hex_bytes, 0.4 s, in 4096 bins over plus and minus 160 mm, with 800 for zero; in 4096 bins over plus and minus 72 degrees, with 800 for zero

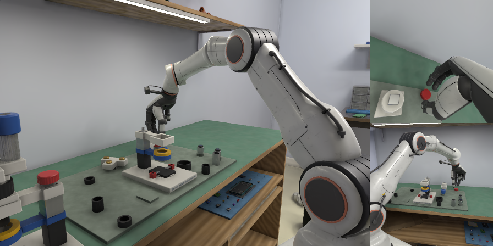R -119 287 1097, 1 100 -1, -53 2 85, 42, tips 22 35 176, 33 98 178, 9 98 178, -14 57 93, -30 55 84. Base. Camera 359, 0 21 98, 100 -1 0

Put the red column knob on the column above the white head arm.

7B186A8927FA7FC7B6B0C800800800800800800800800800800800800800800800800800800
